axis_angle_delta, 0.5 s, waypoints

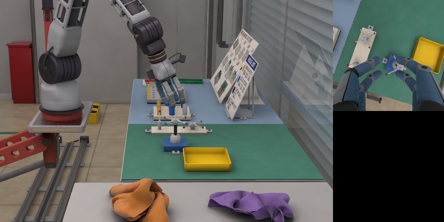R 716 -328 1032, 35 6 -94, 34 -94 7, 33, tips 19 -25 146, 18 24 146, -18 24 146, -18 -24 147. Camera 639 -2116 1534, 3 96 -29, 100 -3 1

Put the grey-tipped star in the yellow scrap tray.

position: 1.7 -4.1 -3.1; rotation: 0.22 -0.23 -0.95 20.6; gripper: 3.3; thumb: 0.0 0.0 0.0; index: 0.0 0.0 0.0; middle: 0.0 0.0 0.0; ring: 0.0 0.0 0.0
